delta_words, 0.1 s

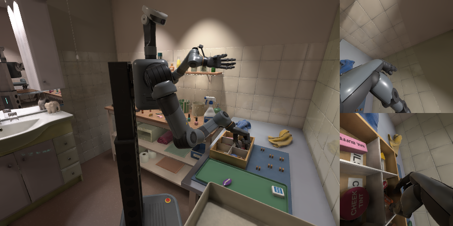R 438 492 806, 13 87 -48, 99 -8 12, 13, tips 17 26 123, 25 67 125, 6 43 74, -13 41 67. L 367 -16 1001, 70 -14 -70, -71 -30 -64, 96, tips 17 13 122, 29 -106 123, 6 -107 125, -18 -107 121. Base. Camera 552, 0 32 95, 100 1 0

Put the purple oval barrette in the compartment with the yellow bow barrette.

R left 1 up 38 near 3 cw 5 open 3t500497500i500503500m500500500r500500499 L right 0 B500500500
